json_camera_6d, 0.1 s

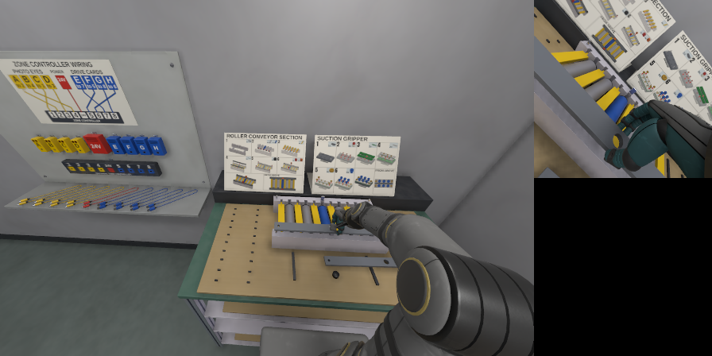R 267 191 681, 1 80 59, 6 -59 80, 30, tips 13 18 104, 18 60 105, 3 61 105. Base. Camera 714, 0 -80 -60
{"arm": {"position": [0.267, 0.191, 0.681], "rotation": [-0.998, -0.025, 0.050, 0.056, -0.594, 0.802], "gripper": 0.030, "thumb": [0.013, 0.018, 0.104], "index": [0.018, 0.060, 0.105], "middle": [0.003, 0.061, 0.105]}, "base": [0.000, 0.000, 0.000]}

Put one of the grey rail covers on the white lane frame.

{"arm": {"position": [0.260, 0.196, 0.695], "rotation": [-0.998, -0.030, 0.047, 0.055, -0.600, 0.798], "gripper": 0.015, "thumb": [0.015, 0.042, 0.097], "index": [0.018, 0.044, 0.101], "middle": [0.004, 0.053, 0.103]}, "base": [0.000, 0.000, 0.000]}
